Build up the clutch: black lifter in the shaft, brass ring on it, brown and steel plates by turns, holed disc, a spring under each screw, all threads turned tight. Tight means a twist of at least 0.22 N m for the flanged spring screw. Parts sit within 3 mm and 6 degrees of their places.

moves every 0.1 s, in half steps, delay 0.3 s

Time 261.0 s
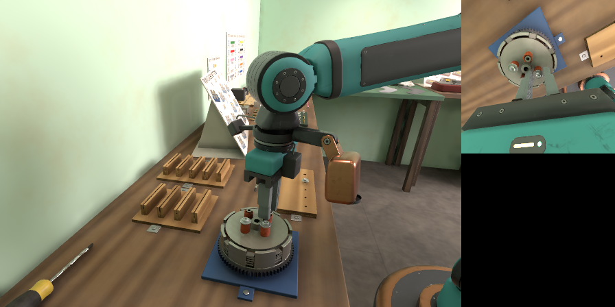C523 R518575354500600500542500591022

hold
hold
hold
hold
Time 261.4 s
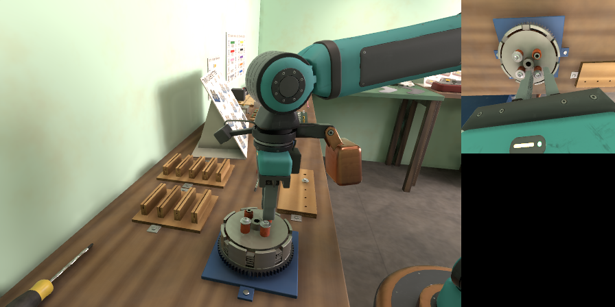C523 R518575354500600500503500600022

R503498502500546500478
R503498502500594500500
R503498502500628500500
R503498502500636500500
R503498502500638500500
R503498502500638500500
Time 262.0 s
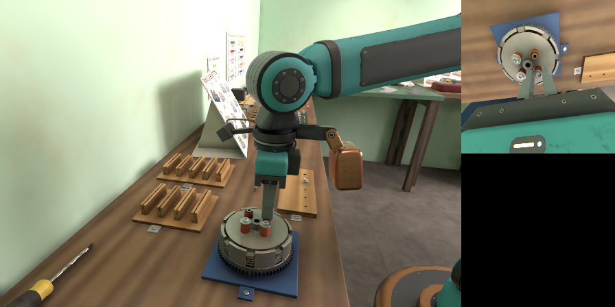C523 R518575354500600500525500597017

R503498502500638500500
R503498502500638500500
R503498502500638500500
R503498502500638500500
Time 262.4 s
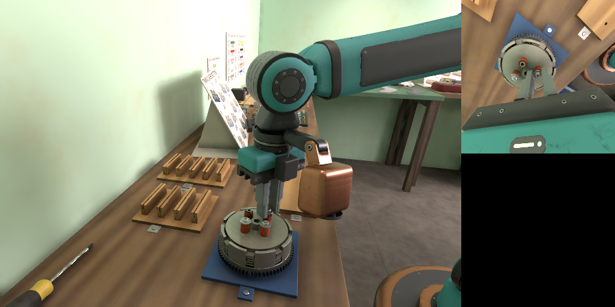C523 R518575354500600500588500547017

R503498502500638500500
R503498502500638500500
R503498502500638500500
R503498502500638500500
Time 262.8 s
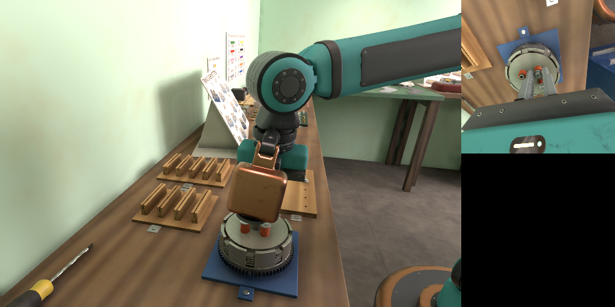C523 R518575354500600500594500466017

R503498502500638500500
R503498502500638500500
R503498502500638500500
R503498502500638500500
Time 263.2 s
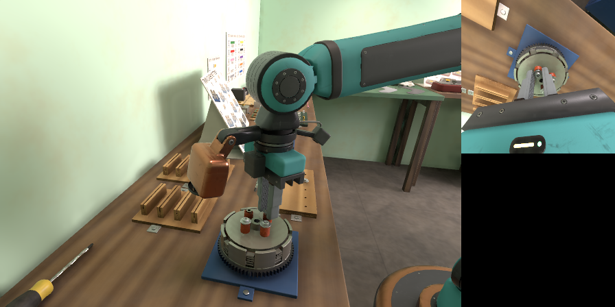C523 R518575354500600500538500407017

R503498502500638500500
R503498502500638500500
R503498502501638498500
R503498502501636498500
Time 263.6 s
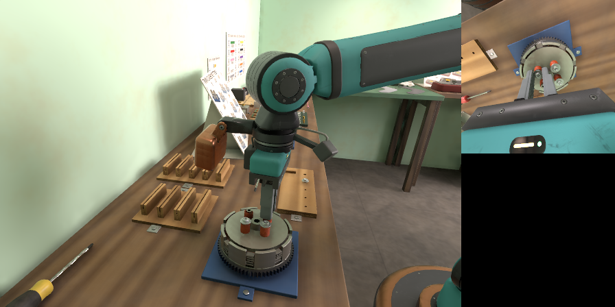C523 R518575354500600500456500410017

R503498502501636498500
R503498502501636498500
R503498502501638498500
R503498502501638498500
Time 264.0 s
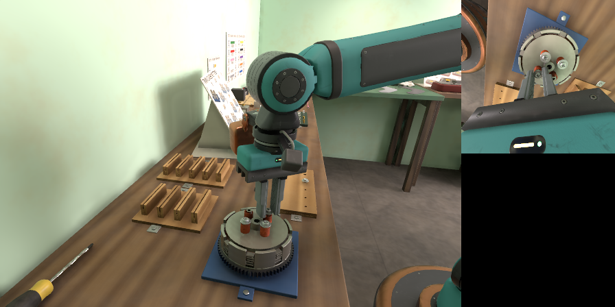C523 R518575354500600499404500472017

R503498502501638498500
R503498502498630499500
R503498502498590499500
R503498502498546499500
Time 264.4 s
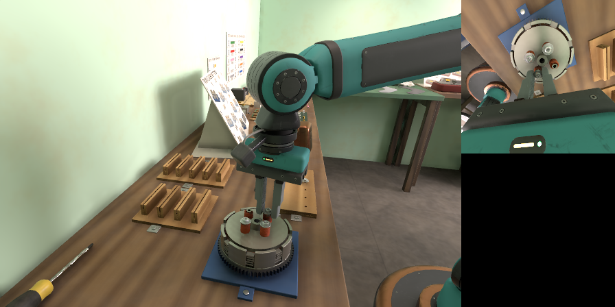C523 R518575354499600500415499552017

hold
hold
hold
hold
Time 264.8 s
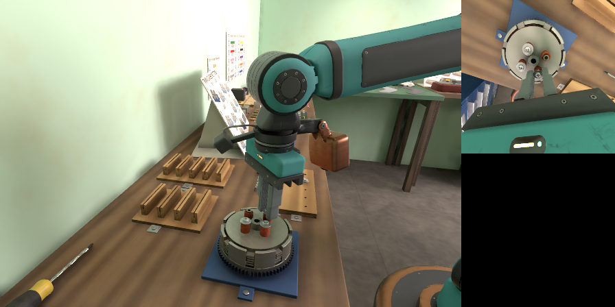C523 R518575354499600500459499591017

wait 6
R503498502500452500510
R503498502500406500505
R503496502500372500500
R502496501500364500500
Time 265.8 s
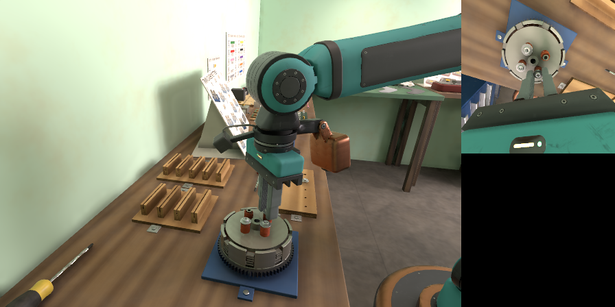C523 R518575354500600500460500592018

R502496501500362500500
R502498501500362500500
R502498501500364500500
R502498501500364500500
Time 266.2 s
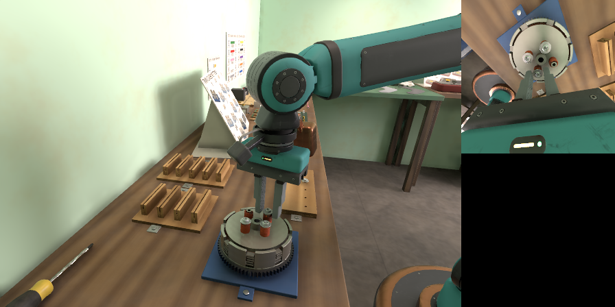C523 R518575354500600500409500541022

R502496501500364500500
R504496500500362500500
R504496500499362502500
R504496500499362502500
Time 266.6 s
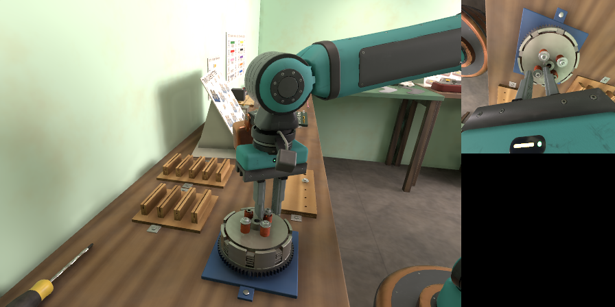C523 R518575354501600500408501460022

R502496501499364502500
R502498501500364500500
R502498501500364500500
R503498502500364500500
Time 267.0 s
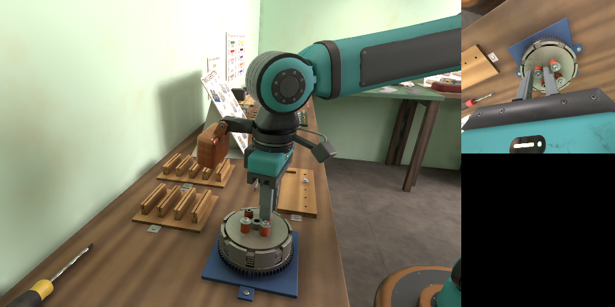C523 R518575354500600500469500405022

R503496502497364501500
R503496502498364499500
R502498501498362499500
R502498501500362500500
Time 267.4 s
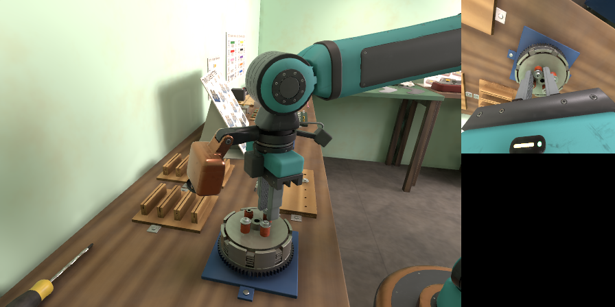C523 R518575354500600501549501413022

R502498501500362500500
R502496501500364500500
R502496501500364500500
R502498501498364499500
